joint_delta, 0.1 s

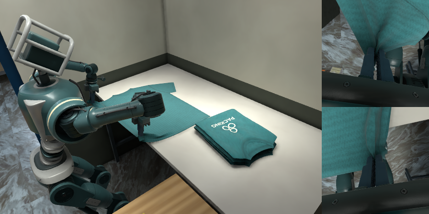R joints 105 38 -120 116 -80 68 -109, 359 -144 868, -14 1 -99, 1 -100 -1, 4. L joints 107 77 -112 134 99 -91 56, 271 292 920, -23 0 -97, 0 -100 0, 7. Torso joints 366. Base. Camera -66 -1037 1640, 46 71 -53, 81 -58 -9

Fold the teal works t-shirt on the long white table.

R497491512465541525465499 L513474521458543473488501 B500500500
